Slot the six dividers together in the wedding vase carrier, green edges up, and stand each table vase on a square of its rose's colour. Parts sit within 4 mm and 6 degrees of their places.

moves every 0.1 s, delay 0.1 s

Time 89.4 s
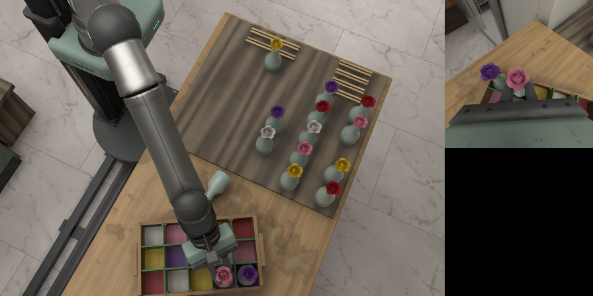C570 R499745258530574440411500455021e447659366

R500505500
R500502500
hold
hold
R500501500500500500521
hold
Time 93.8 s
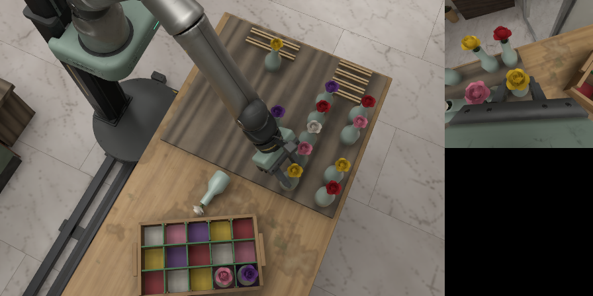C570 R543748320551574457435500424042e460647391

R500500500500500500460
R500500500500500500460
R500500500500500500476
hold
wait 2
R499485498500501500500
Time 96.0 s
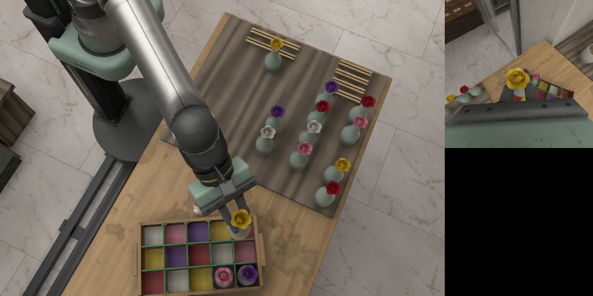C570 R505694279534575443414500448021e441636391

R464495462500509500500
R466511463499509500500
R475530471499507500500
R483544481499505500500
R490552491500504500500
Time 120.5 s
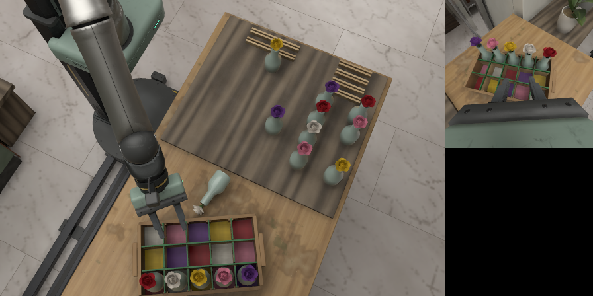C570 R471731286524574437407500464042e429634389

R540497538501491500500
R540498537501491500500
R540498538500491500500
R540498538500491500500
R541499537500491500500
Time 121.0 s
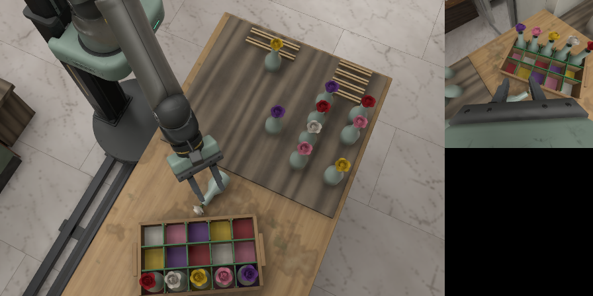C570 R493729307535574443415500448042e435630400

R540499537500492500500
R540498538500492500500
R541498538500491500500
R541500536501491500500
R541501536501491500500
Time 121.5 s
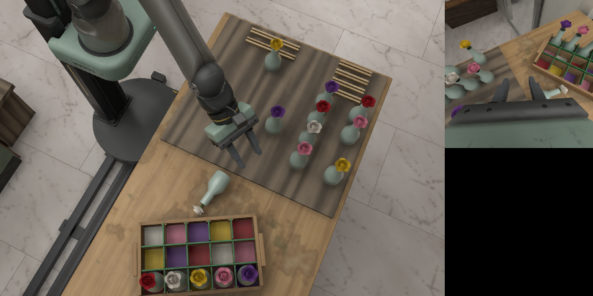C570 R516728328544574449424500435042e442629410

R542502535500491500500
R541505532500492500500
R534508521500494499500
R524509510500495499500
R512506504
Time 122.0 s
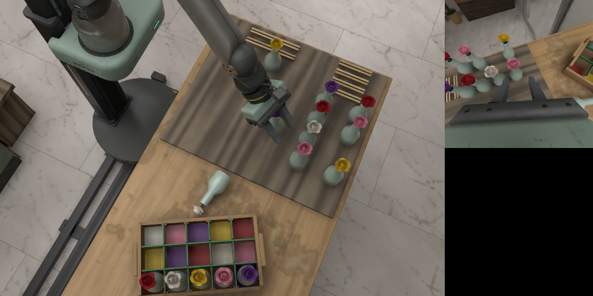C570 R537731343550574456434500425042e451632414

hold
hold
hold
R508512493
R516524486
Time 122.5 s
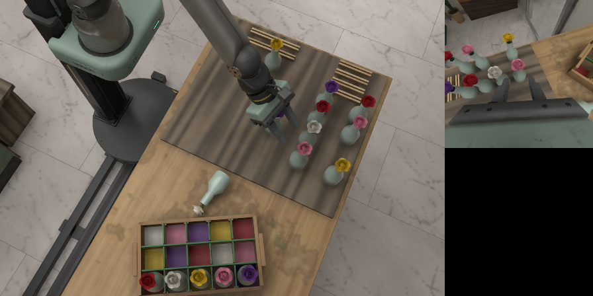C570 R539732343551574457435500424042e452633413

R520529483
R518526486
R515522488
R512518490
R506509494
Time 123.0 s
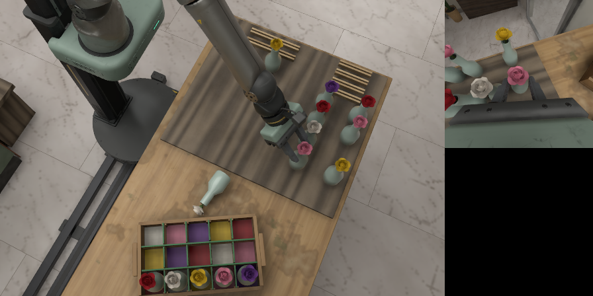C570 R549747335551574457435500424042e464643404

hold
hold
hold
R500500500500500500460
R500500500500500500460
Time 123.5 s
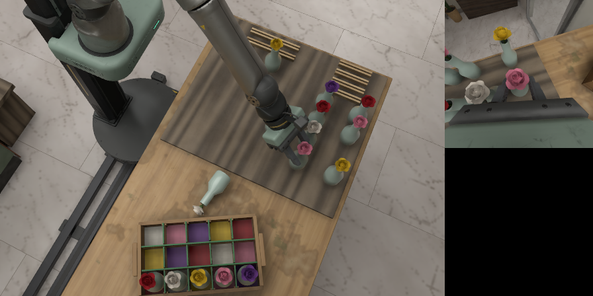C570 R549748334551574457435500424042e466645402

R500500500500500500467
hold
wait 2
R497490495500501500500
R493480488500502500500
R485478475500503500500
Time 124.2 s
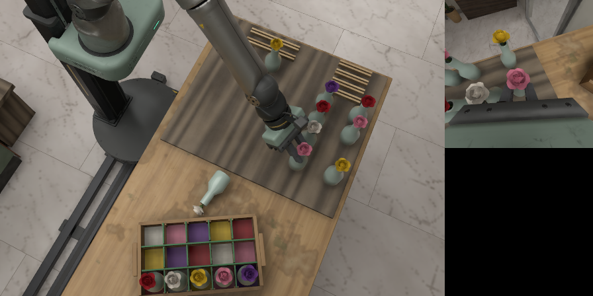C570 R548745332551574456435500424021e465644403

R479482464500504500500
R475485458500505500500
R474485457500506500500
R474486458500506500500
R474486457500505500500
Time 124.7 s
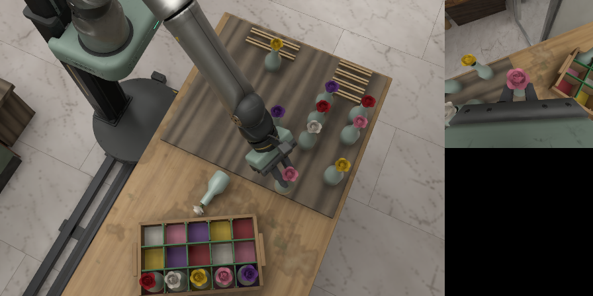C570 R536736312546574452428500431021e456642394

R474488457500505500500
R474489457500505499500
R474490458499505499500
R473491457499506500500
R474494457500506500500
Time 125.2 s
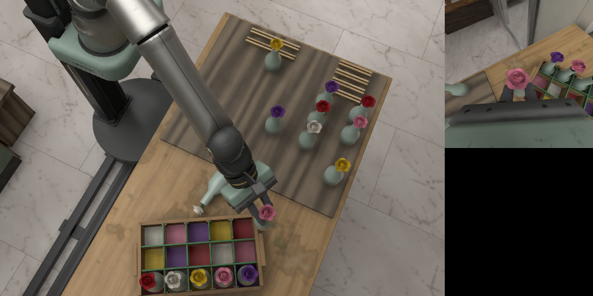C570 R521730288542574447421500438021e448644383

R476499460500505500500
R483508473500504500500
R492514487
R497510495
hold
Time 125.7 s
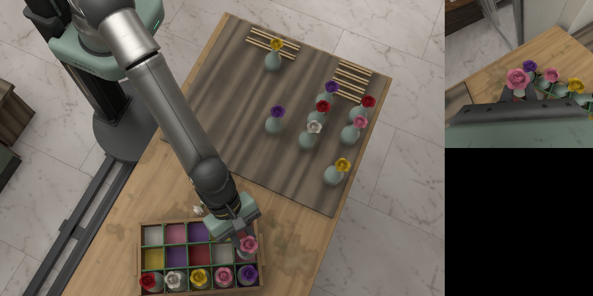C570 R512733273538574445417500444021e445650374

hold
hold
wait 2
R500501501
R501504501
R501510501
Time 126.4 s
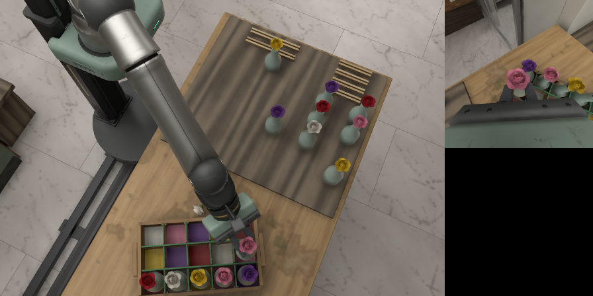C570 R512733273538574445417500444021e445650374

R500516500
R499521500
R499524500
R500521500
R500516500
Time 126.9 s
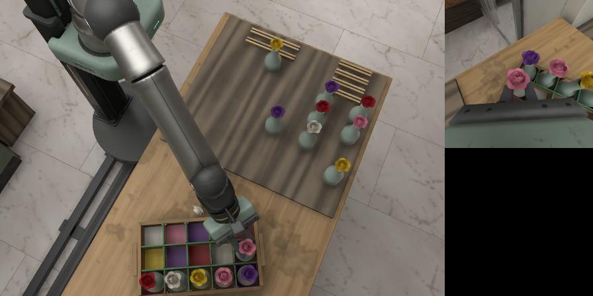C570 R512744273538574445417500444021e446654371

R500510500
R500506500
hold
hold
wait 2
R500501500500500501521
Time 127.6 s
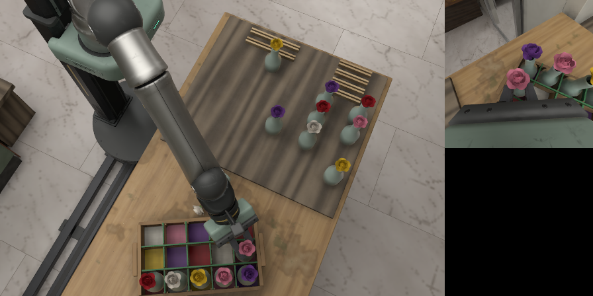C570 R512748273538574445417500444021e448656370

hold
hold
hold
hold
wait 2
R496491507
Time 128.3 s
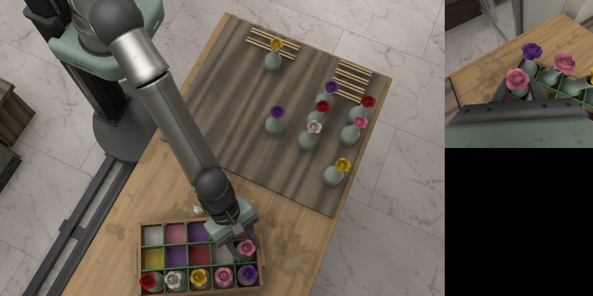C570 R512748273537575445417499444042e448656370

R491482513
R490482513502502501500
R492488510504505502500
R492489511507508504500
R489486513510511506500
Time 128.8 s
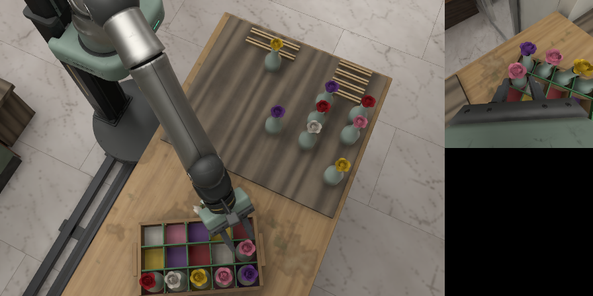C570 R508741279533578446415500448042e447649376

R489486514512512507500
R489487514513512506500
R488489514513512505500
R489490514512512505500e502500502
R489490514512513505500
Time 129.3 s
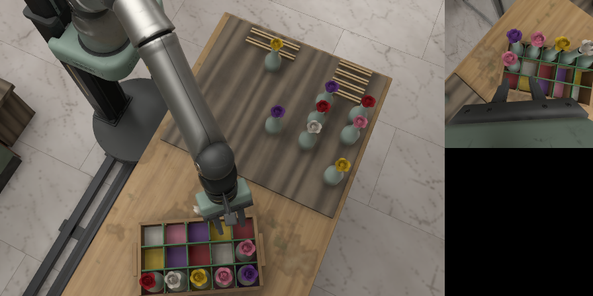C570 R502733287514591461405500468042e452647383

R489491513513513504500
R490494513514512503500
R490496513514512502500
R491496513513512501500
R491497513513512501500
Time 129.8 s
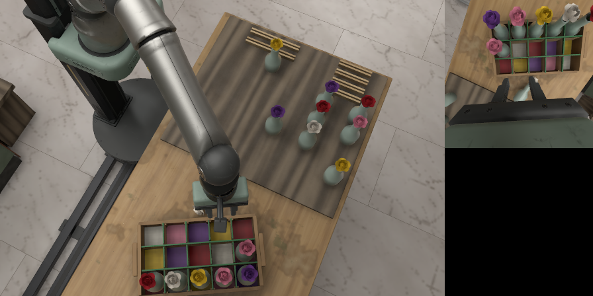C570 R496729295501598483400500492042e452648382

R491498512514512500500
R492500512514512500500
R492501512513512499500
R493502512513512498500
R493504511513512498500
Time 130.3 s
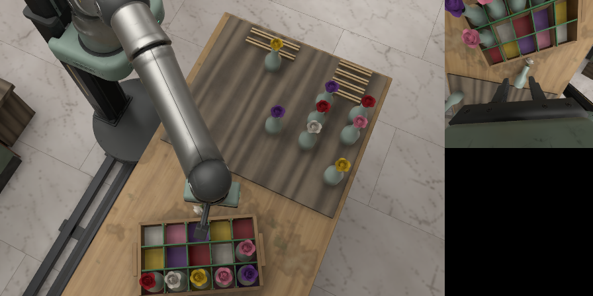C570 R492729302501600508401500515042e451651377

R493506510513512497500
R494508510513512496500
R494511510513512496500
R496515509513512495500
R497519508512512494500
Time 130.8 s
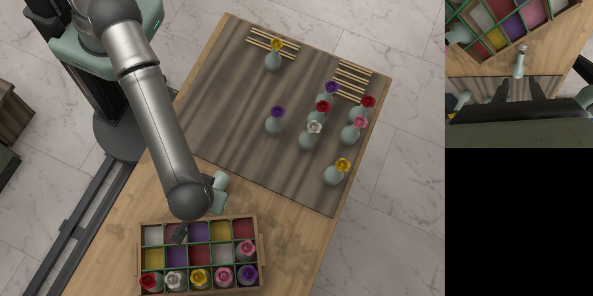C570 R488734308512594531407500538042e448655371

R497524507512512494500
R499529506511512494500
R500528504509509495500
R500523502506506496500
R501512500503504498500
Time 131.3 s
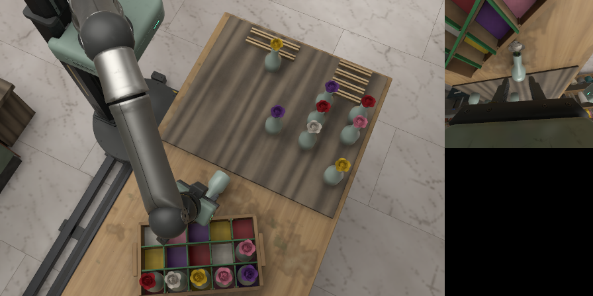C570 R488747311529585544417500556042e443661364

hold
hold
R500500500
hold
R500506501
R501517501
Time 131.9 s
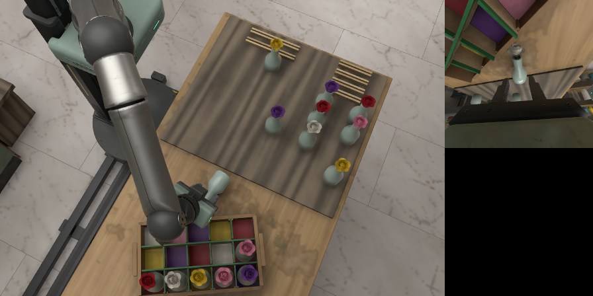C570 R488749311531584545418500558042e443662362

R501524501
R500525500
R500522500
R500520500
R500514500
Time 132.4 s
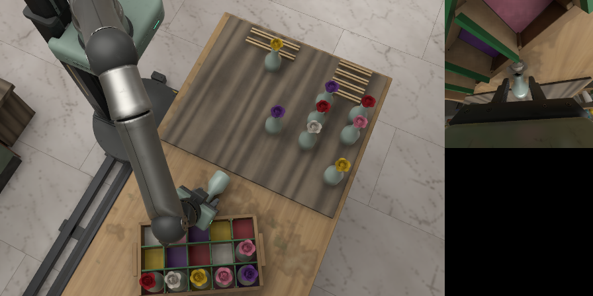C570 R488762311531584545418500558042e444667359

hold
hold
hold
R500500500500500500460
R500500500500500500460
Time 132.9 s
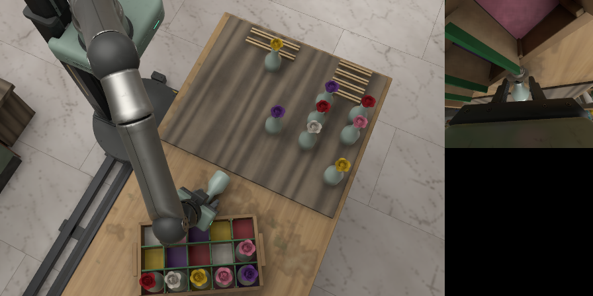C570 R488764311531584545418500558039e444669358

R500500500500500500476
hold
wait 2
R500492500499499501500
R499483499497497501500
R499478499494493503500
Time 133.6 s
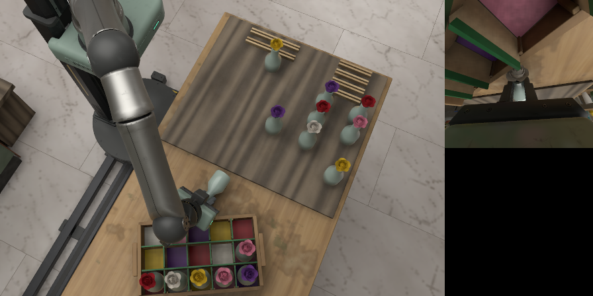C570 R488762311530585544418500557021e445668359

R498477498492490505500
R498476497490489506500
R498476495489488506500
R499478494488488506500
R499480492487488505500
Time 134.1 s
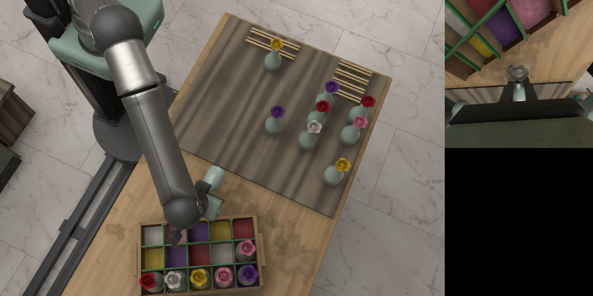C570 R487749309514594532408500539021e448660367

R499481491487488504500
R500482491488488503500
R501484490488487503500
R502485489487487503500
R502486487486488502500
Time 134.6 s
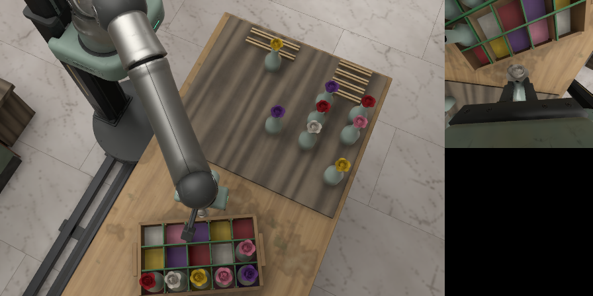C570 R487740304502599510401500516021e450652375

R503488487487488501500
R503489486487488500500
R504490485487488500500
R504491484487488499500
R504492484487487498500
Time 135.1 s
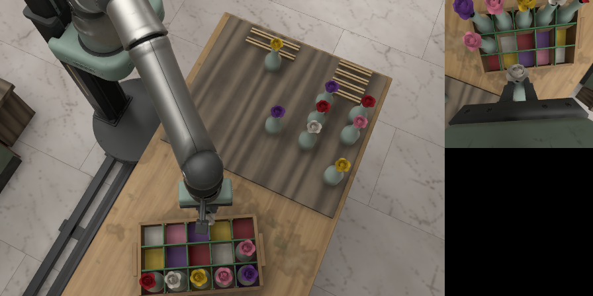C570 R489733296501599485400500493021e450647381

R504491485487487498500
R505490485487488497500
R506491485487488496500
R505491485487488496500
R505491485487488495500
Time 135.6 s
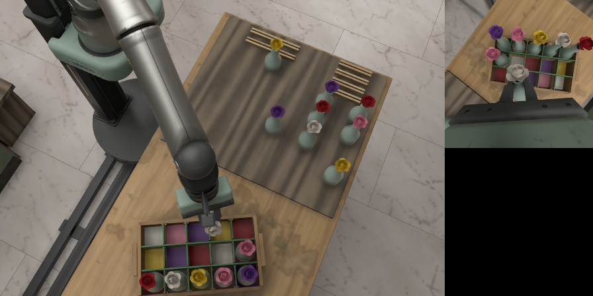C570 R491729287513592462405500469021e446643385

R506491486488488494500
R506491486489488494500
R506491486489488494500
R506493487489487493500
R506495488489487492500
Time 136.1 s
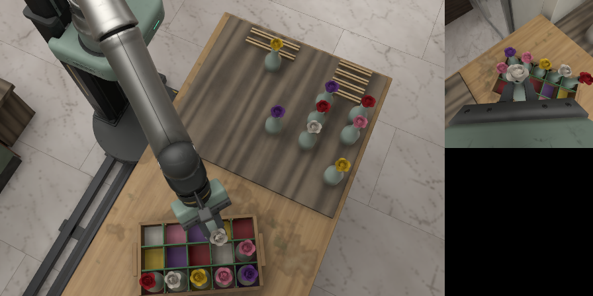C570 R494724279532579448415500447021e438640383

R506498488489488492500
R506502489490488492500
R506509491491487491500
R505514492491488490500
R503517495493491492500
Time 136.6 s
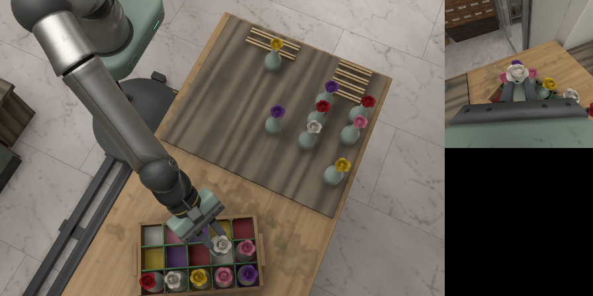C570 R498726273556562444430500429021e418645370

R502518498496495495500
R501513500
R500505501500499499500
R500500501
hold
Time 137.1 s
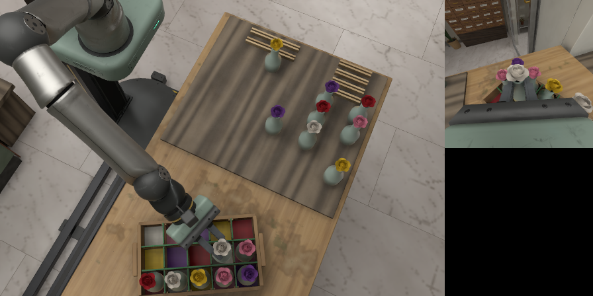C570 R498732272563555445435500424021e405656360

R501501500
hold
hold
R500500501
hold
R500500500
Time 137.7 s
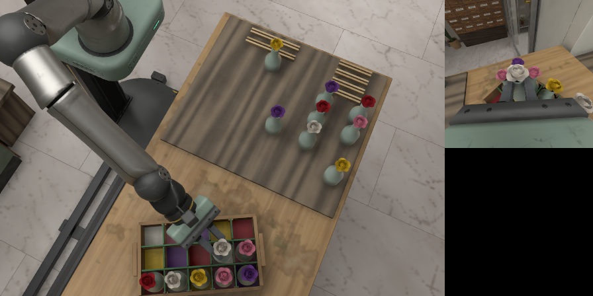C570 R498733272563555445435500424021e405656360

hold
hold
R500502501
R500505501499500499500
R500510501
R499515500
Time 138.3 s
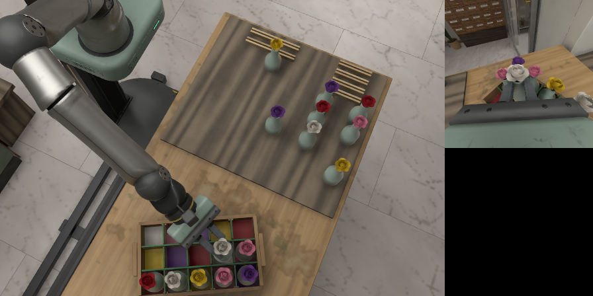C570 R499734273564554445435500424021e404657359

R500520500
R500525500
R500522500
R500516500
R499509500
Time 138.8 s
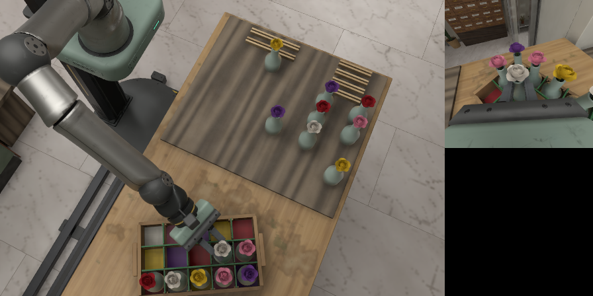C570 R499746273564554445435500424021e403664354

R500505500
R500502500
R500501500
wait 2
R500501500500500500521
hold
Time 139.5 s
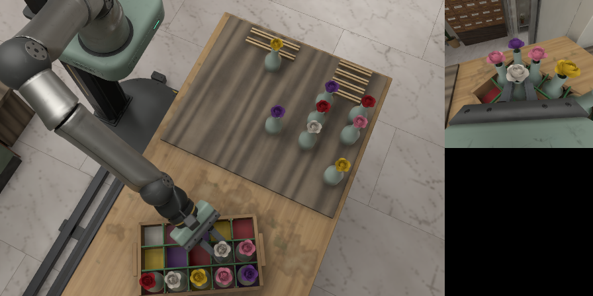C570 R499747273564554445435500424021e403666353

hold
R500500500
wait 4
R500499500
hold
hold
hold
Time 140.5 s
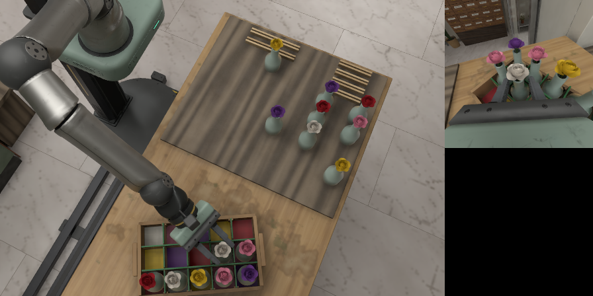C570 R499748273564554445435500424042e403666353

R492494507
R485487514
R482481521501499501500
R486481527502497502500
R495481536502494502500
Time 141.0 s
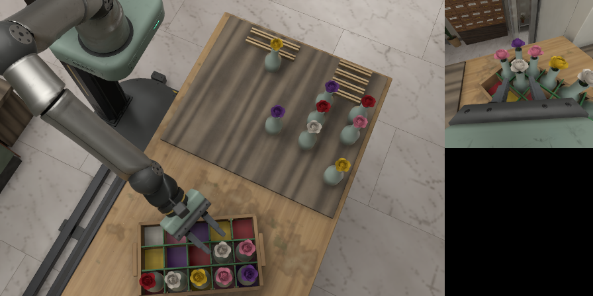C570 R492742280564555446435500424042e398660358

R505483544502493502500
R514485546502492503500
R520487546502492503500
R524490545502492503500
R527492545502492503500
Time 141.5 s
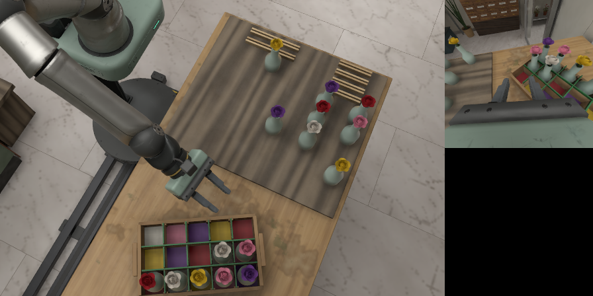C570 R498733304568560457446500416042e396647369

R528493544502493504500
R529493543502493504500
R529493542502493503500
R528494542502493503500
R529493543501492503500
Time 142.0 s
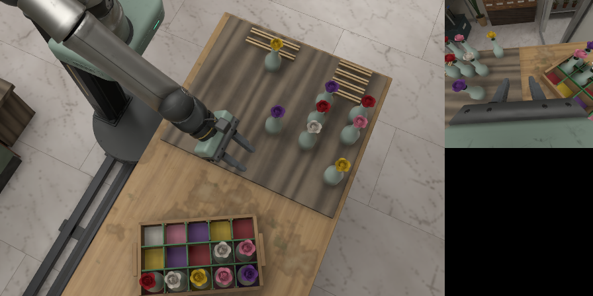C570 R514729328569565468458500409042e408637380

R530494543501492503500
R530495541502493504500
R531496541502493504500
R532498541501493503500
R533501538501493503500
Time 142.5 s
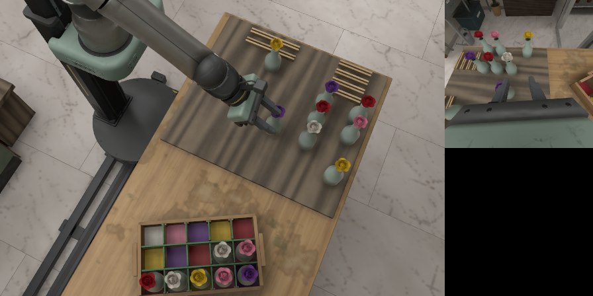C570 R531726351568571480471500404042e422632390

R535505535501493503500
R535509530500494503500
R528513519500496502500
R520513509500498501500
R509508502500499501500
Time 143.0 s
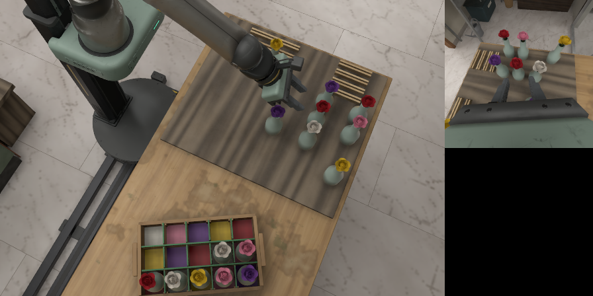C570 R548731366566574488482500402042e439633395

R503502501
hold
hold
R510512498
R520524496
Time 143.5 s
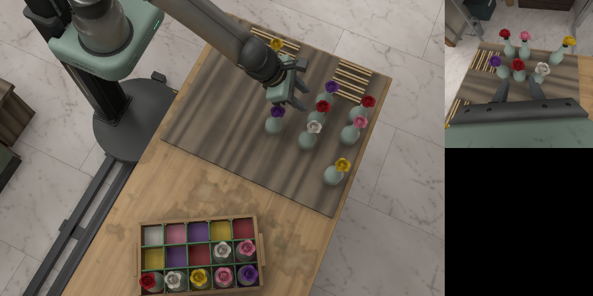C570 R550732366566574488482500402042e442635395

R525529496
R523526496
R520523497
R516518497
R508509499
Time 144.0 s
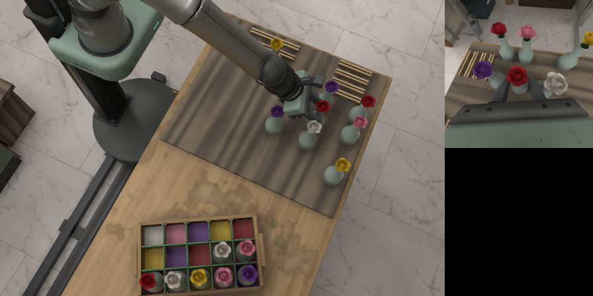C570 R563747364565575488482500402042e456645390

hold
hold
hold
R500500500500500500460
R500500500500500500460
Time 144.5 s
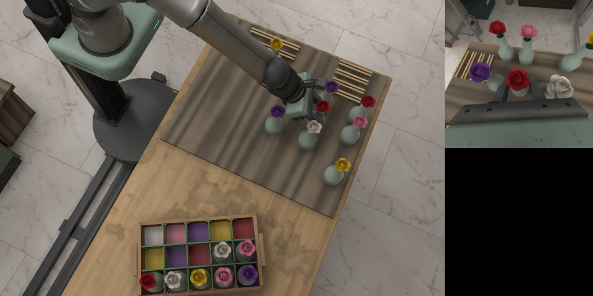C570 R564748364566575488482500402042e458647389

R500500500500500500464
hold
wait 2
R500485500500501500500
R500469499500502500500
R498455499500503500500
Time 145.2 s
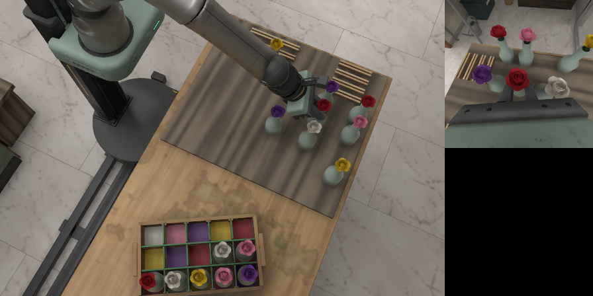C570 R564744364566574487481500402021e457645390

R496449497500505500500
R493446496500506500500
R488447493500506500500
R481451489500507500500
R475455486500509500500
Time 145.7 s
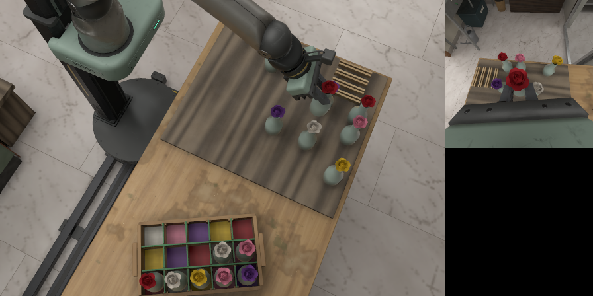C570 R559716361564575481472500404021e448634403

R467462483500510500500
R460471479500510500500
R455481476500509500500
R453489475500509500500
R452495473500510500500
